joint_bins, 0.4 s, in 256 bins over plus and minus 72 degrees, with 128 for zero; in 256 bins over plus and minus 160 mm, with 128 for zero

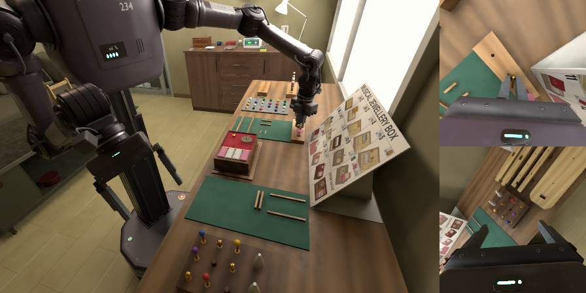R joints -15 4 -9 139 9 -88 28, 439 -181 230, 56 7 -82, -36 -88 -32, 110. L joints 71 63 -102 55 -61 9 -24, 456 561 46, 0 0 -100, 95 -33 0, 11. Torso joints 780. Base. Camera 738 -291 550, -55 59 -59, 76 65 -5

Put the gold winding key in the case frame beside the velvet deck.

128 128 128 128 128 128 128 255 129 129 128 129 127 128 128 0 128 128 128 128
